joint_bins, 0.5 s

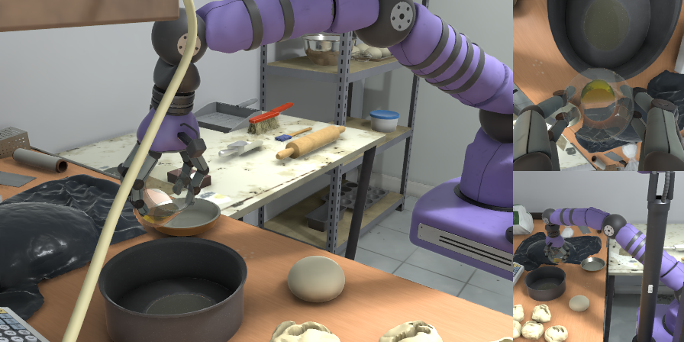R joints -67 54 3 46 -13 74 -11, 359 613 149, 20 4 -98, 13 99 6, 62, tips 19 -40 146, 18 38 146, -18 38 146, -18 -39 146. Torso joints 531. Camera -262 1045 468, 65 -68 -35, -72 -70 1

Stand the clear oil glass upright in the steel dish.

181 114 147 151 172 122 124 97 128 128 128 128 128 128 128 128 128 128 128 128 128
